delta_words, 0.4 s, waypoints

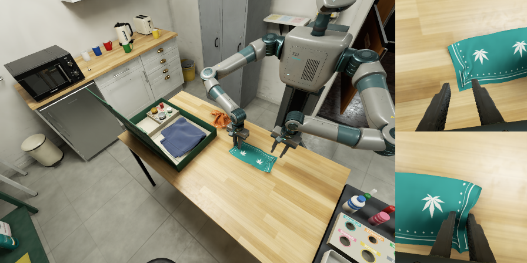R 152 965 727, 3 100 -3, -74 5 67, 21. L 344 872 594, -7 100 5, -75 -9 66, 40. Base. Camera 978, -8 74 67, 99 11 0

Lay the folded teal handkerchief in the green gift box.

R right 7 down 2 near 5 tipnear 1 tipright 1 close 15 L right 0 tipaway 1 B500500500
